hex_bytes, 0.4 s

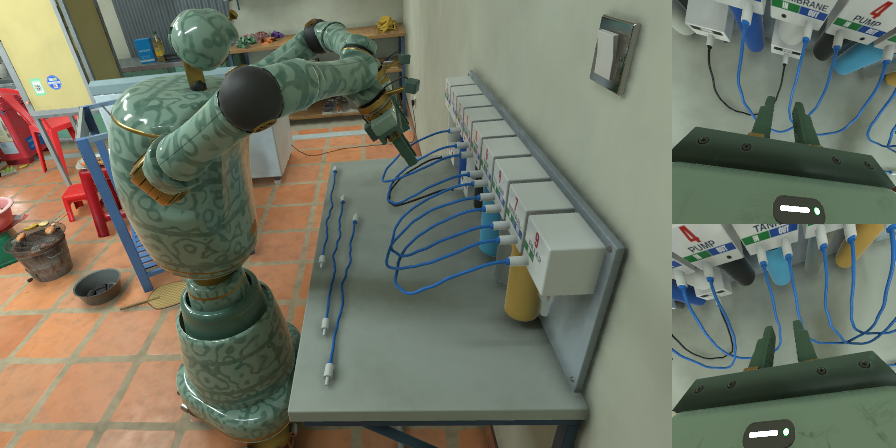R 120 387 860, 50 87 -4, -7 -1 -100, 26. L 133 387 1065, 49 87 -3, -7 0 -100, 26. Base. Camera 664, -6 53 85, 99 11 0

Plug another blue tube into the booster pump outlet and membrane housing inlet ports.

7918838147AA7FD893C3479B80180A8467FE784C35800800800
